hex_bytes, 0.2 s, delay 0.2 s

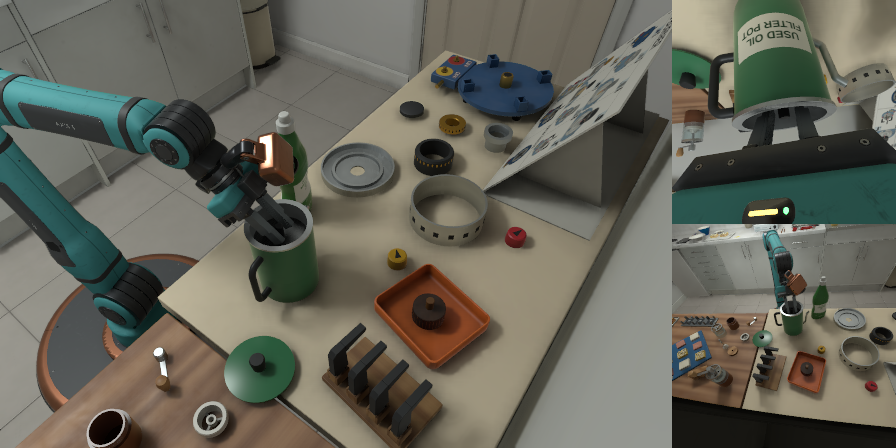R -124 620 547, 61 76 -23, 35 0 94, 28. Base. Camera 765, -3 74 67, 100 5 0

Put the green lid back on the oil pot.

76E69073483E7F385190F800800800
